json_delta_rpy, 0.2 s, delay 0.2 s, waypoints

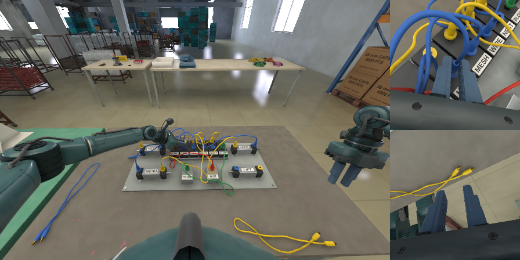R 322 -469 199, -33 11 -94, -30 -95 0, 24. L 610 48 96, 37 -66 -66, -87 -49 0, 11. Base. Head -2 39. Camera 115 -3 586, 78 -2 -63, -3 -100 0

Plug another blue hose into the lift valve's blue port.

{"right": {"position": {"x": 0.6, "y": 0.6, "z": -0.2}}, "left": {"position": {"x": 0.0, "y": 0.4, "z": -13.7}, "rotation": {"roll": 0.0, "pitch": 0.2, "yaw": -0.1}, "grip": 0.00}, "base": {"forward": -0.5, "left": -0.2, "turn_left": 0.0}, "head": {"pan": 0.1, "tilt": 0.0}}
